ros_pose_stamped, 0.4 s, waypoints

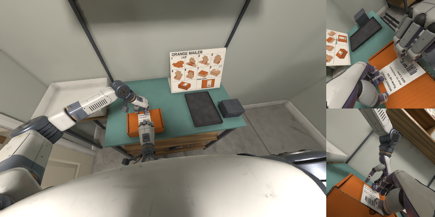R 382 60 961, 70 1 -72, 72 2 70, 14, tips 15 32 124, 21 62 125, 4 61 126, -12 62 122, -27 64 109. L 489 74 945, -1 21 -98, -4 98 21, 27, tips 15 -26 125, 21 -70 125, 4 -67 125, -12 -67 121, -27 -69 109. Base. Head -9 57. Camera 118 -10 1543, 53 -8 -84, -15 -99 0
right_pose: {position: {x: 0.3815, y: 0.0595, z: 0.9607}, orientation: {x: 0.647, y: 0.664, z: 0.266, w: 0.264}}
right_gripper: {position: 0.0143}
right_thumb: {thumb_x: 0.0150, thumb_y: 0.0322, thumb_z: 0.1240}
right_index: {index_x: 0.0210, index_y: 0.0616, index_z: 0.1254}
right_middle: {middle_x: 0.0043, middle_y: 0.0614, middle_z: 0.1258}
right_ring: {ring_x: -0.0123, ring_y: 0.0619, ring_z: 0.1217}
right_little: {little_x: -0.0275, little_y: 0.0640, little_z: 0.1094}
left_pose: {position: {x: 0.4895, y: 0.0745, z: 0.9448}, orientation: {x: 0.022, y: -0.994, z: -0.105, w: 0.002}}
left_gripper: {position: 0.0273}
left_thumb: {thumb_x: 0.0154, thumb_y: -0.0262, thumb_z: 0.1246}
left_index: {index_x: 0.0210, index_y: -0.0699, index_z: 0.1253}
left_middle: {middle_x: 0.0043, middle_y: -0.0671, middle_z: 0.1249}
left_ring: {ring_x: -0.0125, ring_y: -0.0674, ring_z: 0.1214}
left_little: {little_x: -0.0272, little_y: -0.0691, little_z: 0.1093}
base: {forward: 0.0000, left: 0.0000, turn_left: 0.000}
head: {pan: -0.151, tilt: 1.001}

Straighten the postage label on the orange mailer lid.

right_pose: {position: {x: 0.3817, y: 0.0594, z: 0.9602}, orientation: {x: 0.647, y: 0.664, z: 0.266, w: 0.264}}
right_gripper: {position: 0.0142}
right_thumb: {thumb_x: 0.0151, thumb_y: 0.0322, thumb_z: 0.1239}
right_index: {index_x: 0.0210, index_y: 0.0622, index_z: 0.1252}
right_middle: {middle_x: 0.0033, middle_y: 0.0623, middle_z: 0.1258}
right_ring: {ring_x: -0.0123, ring_y: 0.0620, ring_z: 0.1217}
right_little: {little_x: -0.0273, little_y: 0.0632, little_z: 0.1094}
left_pose: {position: {x: 0.4951, y: 0.0747, z: 0.9428}, orientation: {x: 0.018, y: -0.995, z: -0.102, w: 0.002}}
left_gripper: {position: 0.0287}
left_thumb: {thumb_x: 0.0153, thumb_y: -0.0258, thumb_z: 0.1247}
left_index: {index_x: 0.0209, index_y: -0.0727, index_z: 0.1265}
left_middle: {middle_x: 0.0043, middle_y: -0.0672, middle_z: 0.1259}
left_ring: {ring_x: -0.0124, ring_y: -0.0678, ring_z: 0.1214}
left_little: {little_x: -0.0273, little_y: -0.0693, little_z: 0.1093}
base: {forward: 0.0000, left: -0.0006, turn_left: 0.000}
head: {pan: -0.150, tilt: 1.000}
